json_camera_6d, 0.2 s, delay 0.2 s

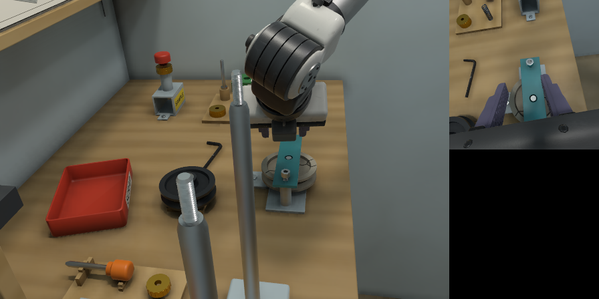R 93 -32 649, 14 27 95, 99 -3 -14, 47. Base. Camera 421, -8 -85 -52
{"arm": {"position": [0.093, -0.032, 0.649], "rotation": [0.014, -0.961, 0.276, 0.990, -0.026, -0.140], "gripper": 0.047}, "base": [0.000, 0.000, 0.000]}

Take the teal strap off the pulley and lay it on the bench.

{"arm": {"position": [0.100, -0.024, 0.646], "rotation": [0.089, -0.968, 0.236, 0.974, 0.034, -0.225], "gripper": 0.047}, "base": [0.000, 0.000, 0.000]}
